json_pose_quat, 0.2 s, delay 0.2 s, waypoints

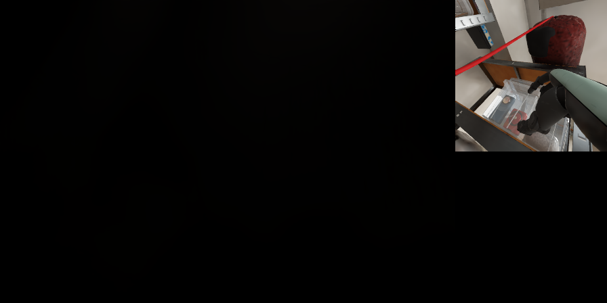R 598 208 1432, 97 -18 -17, 18 1 98, 41, tips 15 8 125, 24 84 126, 5 43 75, -11 40 66, -27 38 59. Base. Camera -349 -209 2341, 41 41 -81, 74 -68 3
{"arm": {"position": [0.598, 0.208, 1.432], "rotation": [0.504, 0.578, 0.503, 0.398], "gripper": 0.041, "thumb": [0.015, 0.008, 0.125], "index": [0.024, 0.084, 0.126], "middle": [0.005, 0.043, 0.075], "ring": [-0.011, 0.040, 0.066], "little": [-0.027, 0.038, 0.059]}, "base": [0.000, 0.000, 0.000]}

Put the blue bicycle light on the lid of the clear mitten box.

{"arm": {"position": [0.612, 0.213, 1.482], "rotation": [0.562, 0.467, 0.609, 0.309], "index": [0.024, 0.085, 0.126]}}
